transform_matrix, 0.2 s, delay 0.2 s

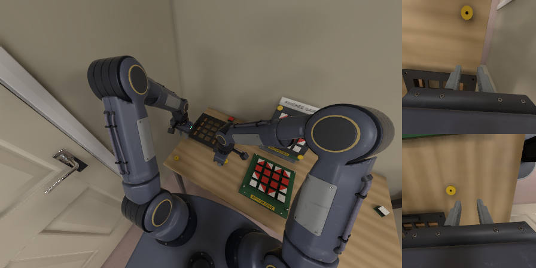R 369 52 907, 1 -1 -100, -99 14 -1, 31. L 440 293 906, 0 -1 -100, 14 99 -1, 31. Base. Camera 43 33 1546, 56 22 -80, 37 -93 0
right matrix: -0.141 -0.990 0.006 0.369 -0.990 0.141 -0.006 0.052 0.005 -0.007 -1.000 0.907; gripper: 0.031
left matrix: -0.991 0.136 0.002 0.440 0.136 0.991 -0.006 0.293 -0.003 -0.006 -1.000 0.906; gripper: 0.031
base: 0.000 0.000 0.000

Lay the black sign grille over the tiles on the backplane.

right matrix: -0.142 -0.990 0.006 0.369 -0.990 0.142 -0.004 0.049 0.003 -0.006 -1.000 0.908
left matrix: -0.991 0.137 0.002 0.440 0.137 0.991 -0.003 0.289 -0.003 -0.002 -1.000 0.908
base: 0.002 0.017 0.001
